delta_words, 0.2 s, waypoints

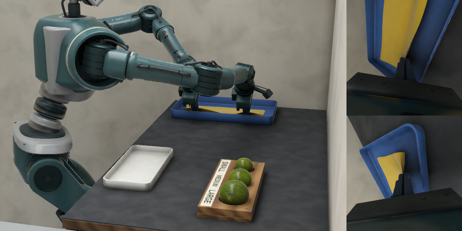R 265 574 1999, 15 81 57, -21 58 -78, 3. L 82 572 2047, 16 81 56, -21 58 -79, 2. Base. Camera 606, 0 28 96, 100 0 0

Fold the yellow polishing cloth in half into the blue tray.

R right 0 open 13 L right 0 open 14 B500500500
